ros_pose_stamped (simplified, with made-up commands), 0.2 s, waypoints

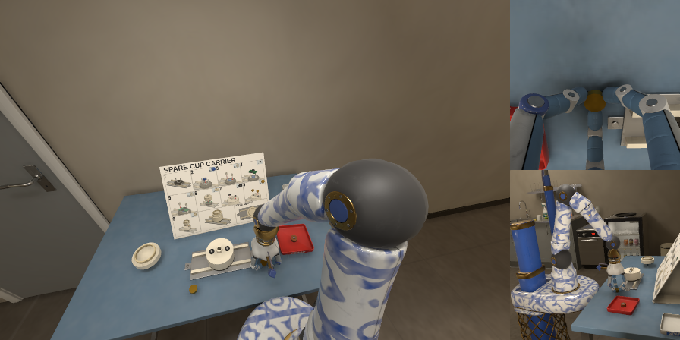R 338 61 21, 0 0 -100, 47 89 0, 21, tips 0 -18 146, 16 9 146, -16 9 145. Base. Camera 26 139 678, 79 -11 -60, -14 -99 0
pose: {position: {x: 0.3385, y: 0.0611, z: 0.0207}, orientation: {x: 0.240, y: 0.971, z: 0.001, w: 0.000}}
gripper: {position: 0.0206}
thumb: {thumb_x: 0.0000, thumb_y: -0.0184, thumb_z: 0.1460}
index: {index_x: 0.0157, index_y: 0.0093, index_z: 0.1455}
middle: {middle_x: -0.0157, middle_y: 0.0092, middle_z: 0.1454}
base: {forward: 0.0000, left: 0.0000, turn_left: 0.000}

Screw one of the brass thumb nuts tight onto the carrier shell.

pose: {position: {x: 0.3385, y: 0.0611, z: 0.0209}, orientation: {x: 0.240, y: 0.971, z: 0.001, w: 0.000}}
gripper: {position: 0.0058}
thumb: {thumb_x: 0.0000, thumb_y: -0.0099, thumb_z: 0.1427}
index: {index_x: 0.0048, index_y: 0.0031, index_z: 0.1405}
middle: {middle_x: -0.0047, middle_y: 0.0022, middle_z: 0.1404}
base: {forward: 0.0001, left: -0.0002, turn_left: 0.000}
